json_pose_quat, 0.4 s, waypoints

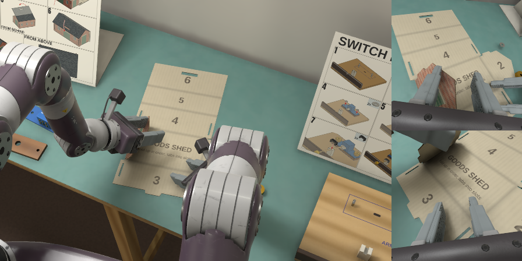R 486 -9 880, 36 68 -64, 89 -46 0, 41. L 539 89 940, 64 -44 -62, -50 -86 9, 50. Base. Camera -140 -263 2082, 52 18 -84, 30 -95 -3
{"right": {"position": [0.486, -0.009, 0.880], "rotation": [0.218, -0.776, -0.469, -0.361], "gripper": 0.041}, "left": {"position": [0.539, 0.089, 0.940], "rotation": [0.152, 0.875, -0.217, 0.406], "gripper": 0.050}, "base": [0.000, 0.000, 0.000]}

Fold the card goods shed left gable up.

{"right": {"position": [0.483, -0.009, 0.871], "rotation": [0.216, -0.780, -0.470, -0.352]}, "left": {"position": [0.540, 0.059, 0.899], "rotation": [0.158, 0.872, -0.229, 0.403]}}
